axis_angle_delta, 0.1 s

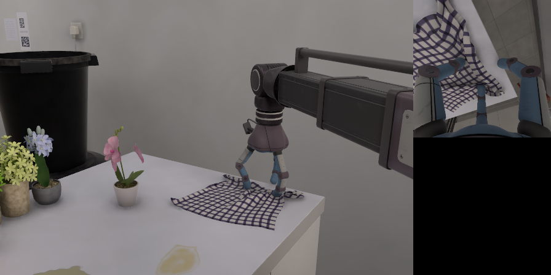R 765 62 995, 1 -1 -100, -26 -97 0, 68, tips 0 -43 146, 34 20 146, -38 20 146. Camera -77 369 1367, 94 -18 -28, -19 -98 0

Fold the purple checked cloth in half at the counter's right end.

position: 0.3 -0.3 0.0; rotation: -0.47 -0.76 0.45 0.1; gripper: 6.6; thumb: 0.0 0.1 0.0; index: 0.0 0.0 0.0; middle: 0.2 0.0 -0.1
